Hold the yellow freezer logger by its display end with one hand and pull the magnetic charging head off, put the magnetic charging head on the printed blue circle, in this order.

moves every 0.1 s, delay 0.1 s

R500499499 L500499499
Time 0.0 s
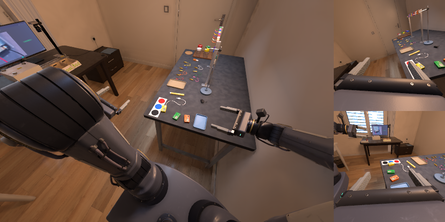C550 R560609332422526556556488582110e586538248 L438596357534513593583542463110e461529275

R498500500499501499500 L501499500499500500500
R496500501498501498495 L504499501497500501492
R492500502495503495500 L510500504493500502500
R487501504492505492494 L517500508488501503485
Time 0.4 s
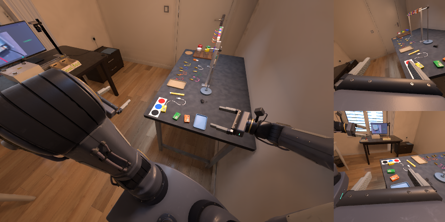C550 R559610333423530557556489582105e585538247 L439596358534517592583541462103e463529273

R483502505490506490500 L522501511484500504500
R480504507489507489494 L525503513483499504492
R478505508489508488500 L529506516482500504500
R477506509489509487495 L531510518482500503492e511501498
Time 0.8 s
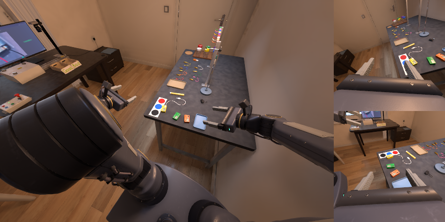C550 R551611336435550557563493577093e579535242 L450597364533541585580535452086e472530265

R477509512490509487500 L532512521483499501500e504499508
R475512515492510488494 L534515525484500499492e492498517
R470515517494512488500 L535519529485502496500e478498528
R467519520497513489495 L535522530486503493492
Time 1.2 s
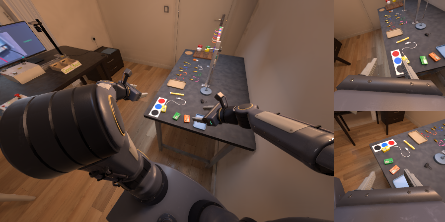C550 R540616342455569557572490569082e569532243 L465604374533561572580522444070e472530268

R465522523501513491500 L533524530491503490500
R466524523505513494494 L531525529496502487492
R468523520508512497500 L530524526500500487500
R473521517509511500495 L527523520503497490492
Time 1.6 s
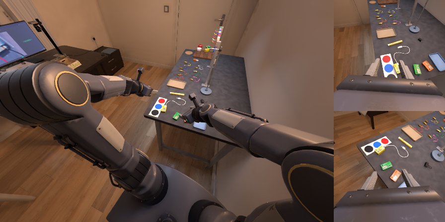C550 R525626352476571566582479553071e551534252 L479615388546563563580503440054e450532285

R477518514509511502500 L525521512504493494500
R476515514510511505494 L520519507502490497492
R473513515511512507500 L516518504499488500500
R472512515511513508495 L518519502495486502492
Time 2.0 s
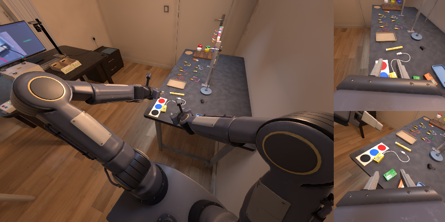C550 R513634360485559579591476535060e553541267 L489624394542557571587498450038e424546300

R474512514509513509500 L516519500491486504500
R475514515509514509497e468525526 L512519497488487506496
R477515515508515508500 L507518495486490506500
R477516514507516508500 L504518492485492506500
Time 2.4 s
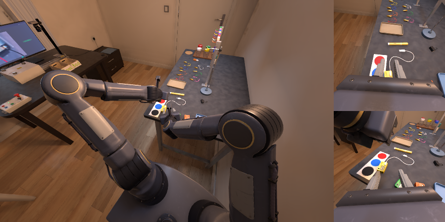C550 R501641367496547588598485512052e544552280 L495632394524569568595499468026e424554314

R480516512506515507500 L503517491485493505500
R485515510504513506500 L503514491486495504500
R489513508503511505500 L502511492488496504500
R492511506502509504500 L501508493490497503500
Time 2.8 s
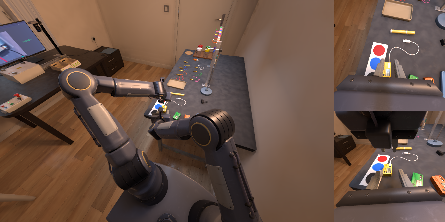C550 R493648372512541591599496489052e530564288 L497640391513584553597499477026e428557322

R495508504502506503500 L500506495493498502500
R497505502502503502500 L500503496496499501500
R498502500501502501500 L500501498498499501500
hold
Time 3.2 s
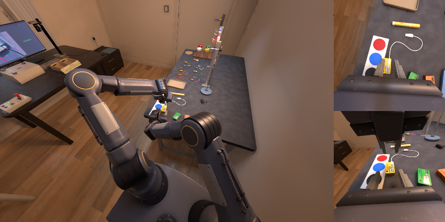C550 R491651374517539590598500481052e524571290 L497642389509589545598500480026e429559326

hold
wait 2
L500498498
R501498498
L501498498
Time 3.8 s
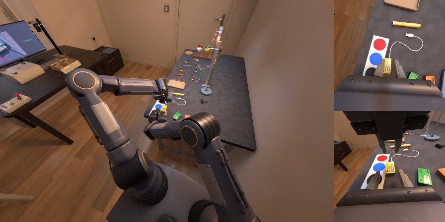C550 R491652374518539590598500480052e524571290 L497642390509589545598500480026e430559326

hold
hold
hold
R501503503 L500502499
R503507508 L501506499
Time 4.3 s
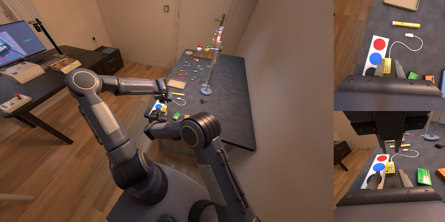C550 R491651374518539590598500480052e524571290 L497642389509589545598500480026e430559326

R504510512 L501510499
R504511513 L501512499
R504510512 L501513500e498510508
R503506509500500500460 L501511500
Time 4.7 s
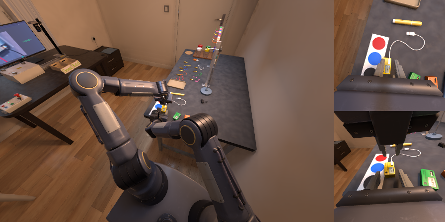C550 R492655379518539590598500480052e524576293 L497646389509589545598500480026e430561328

R502503506500500500460 L501508499
R501501503500499500460 L501505499
R501500501
R501500500500500500460
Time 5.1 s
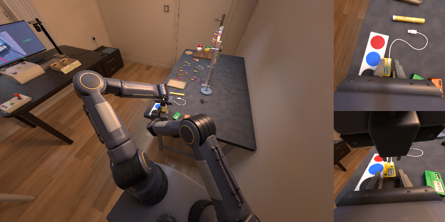C550 R493658383518539590598500480044e524578294 L497651390509589545598500480026e430564331

R501499499500500500490
R500499498500500500490
R500499498500500500490
hold
hold
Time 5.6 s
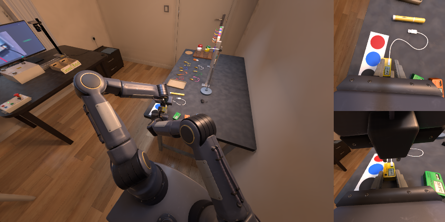C550 R493658383518539590598500481034e524578295 L497651390509589545598500480026e430564331

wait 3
L500504499
L500509500
L501510500
L501507499500500499474
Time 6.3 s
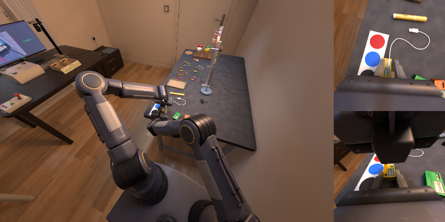C550 R493658383518539590598500481034e525578295 L497653390509589545598500480026e430565332

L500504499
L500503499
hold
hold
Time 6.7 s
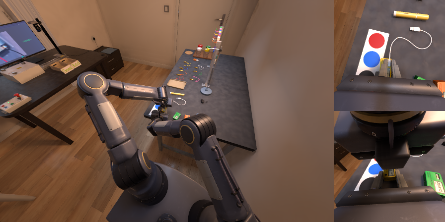C550 R493658383518539590598500481034e525578295 L497656390510589545598499480008e430567333

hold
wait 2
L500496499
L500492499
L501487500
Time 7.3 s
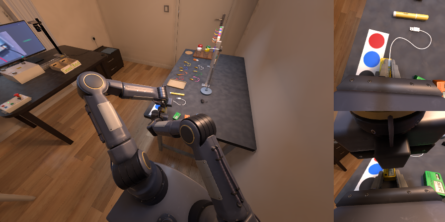C551 R493658383518539590598500481034e524578294 L497655390510589544598499480007e430566333

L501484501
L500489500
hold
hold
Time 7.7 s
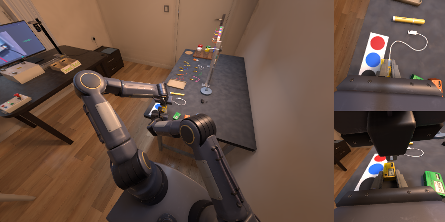C550 R493658383518539590598500481034e524578295 L497650391510589544598499480008e430564331

L501499499
L500498499
L494497501
L488497503
L481500505e489502494
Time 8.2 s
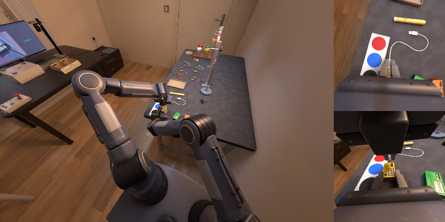C550 R493658383518539590598500481034e524578294 L495650391510589545598499480007e430563330

L476504507e486504494
L476510507e488507497
L482515505
L489516502
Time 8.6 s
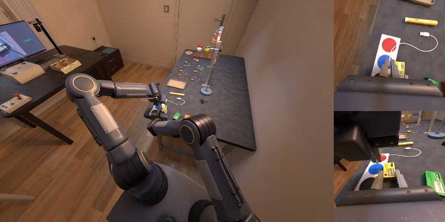C550 R493658383518539590598500481034e525579295 L486653395510589544598499480007e424565327

L494515500
L498510499
L500506499
hold
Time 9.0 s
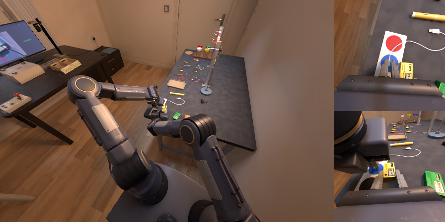C550 R493658383518539590598500481034e525578295 L483659395510589545598499480007e423568329

hold
L500499499
hold
R500499499500500500514 L500499499500499500513
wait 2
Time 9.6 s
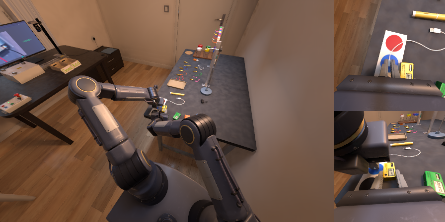C550 R493658383518539590598500481034e525579295 L483660395509589544598499481007e423568329

R501499499
hold
hold
R500499498500500500504 L500498499500500500510
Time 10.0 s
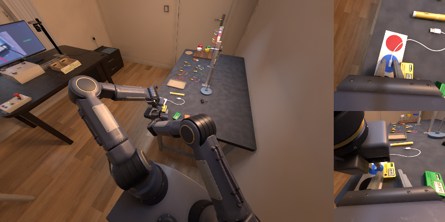C550 R493658383518539590598500481048e525579295 L483660395509589544598499481020e423568329

R500497496 L500494498
R499494493 L500489498500500500515
R498489487 L501479497
R496484482 L500470497500500500516
